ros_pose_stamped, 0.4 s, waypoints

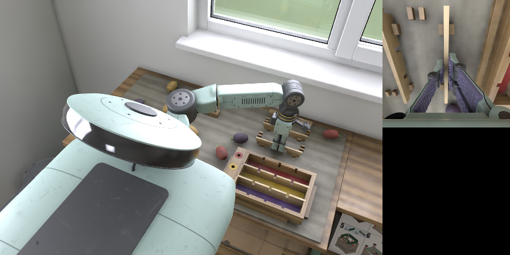R 730 -186 37, 0 0 -100, -100 -1 0, 6. Base. Camera -219 -288 1014, 64 31 -70, 44 -90 0
pose: {position: {x: 0.7298, y: -0.1860, z: 0.0367}, orientation: {x: 0.709, y: -0.705, z: -0.002, w: 0.001}}
gripper: {position: 0.0065}
base: {forward: 0.0000, left: 0.0000, turn_left: 0.000}

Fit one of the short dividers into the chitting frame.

pose: {position: {x: 0.7211, y: -0.1849, z: 0.0831}, orientation: {x: 0.736, y: -0.676, z: -0.001, w: 0.001}}
gripper: {position: 0.0000}
base: {forward: -0.0001, left: 0.0001, turn_left: 0.000}
